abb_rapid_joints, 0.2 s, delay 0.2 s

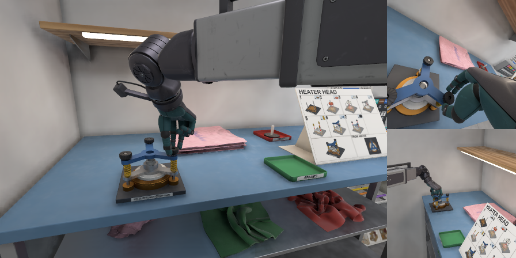R joints -50 86 84 -36 -80 81, 518 392 119, -1 0 -100, 89 -46 -1, 30, tips 15 24 122, 24 67 122, 6 71 123, -8 29 66, -18 31 57. Torso joints 715. Base. Camera 72 425 291, 95 -18 -26, -18 -98 2
MoveAbsJ [-49.6,86.5,84.2,-36.2,-79.7,81.4], vmax, fine, tool0;
g_MoveTo 29.9;
Set_thumb [15.0,24.0,122.1];
Set_index [23.9,67.0,122.4];
Set_middle [5.6,70.8,122.8];
Set_ring [-8.4,28.7,66.2];
Set_little [-17.6,31.3,57.2];
Set_torso [714.8];
Set_base [0.0,0.0,0.0];

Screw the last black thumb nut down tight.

MoveAbsJ [-41.1,85.9,19.0,-11.3,-50.4,19.3], vmax, fine, tool0;
g_MoveTo 32.9;
Set_thumb [15.0,23.8,122.1];
Set_index [23.9,71.1,122.7];
Set_middle [6.6,71.8,122.8];
Set_ring [-8.4,29.7,73.3];
Set_little [-17.7,31.2,66.1];
Set_base [-0.1,0.0,0.0];
